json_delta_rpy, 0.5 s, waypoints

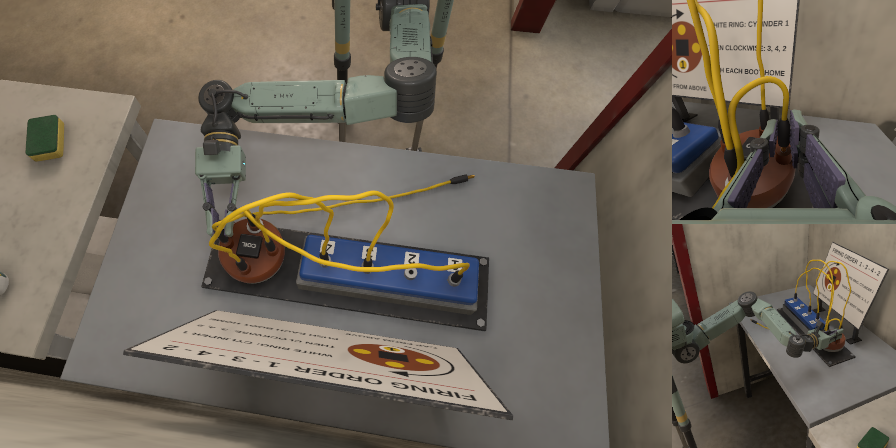R 790 -401 141, 99 -1 -16, -1 -100 1, 15. Base. Camera 1116 -191 922, -38 0 -93, 6 100 -2

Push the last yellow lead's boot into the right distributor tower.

{"arm": {"position": {"x": -2.0, "y": 0.1, "z": -16.0}, "rotation": {"roll": 0.4, "pitch": 0.4, "yaw": 0.1}, "grip": 0.00}, "base": {"forward": 0.4, "left": 0.3, "turn_left": 0.0}}
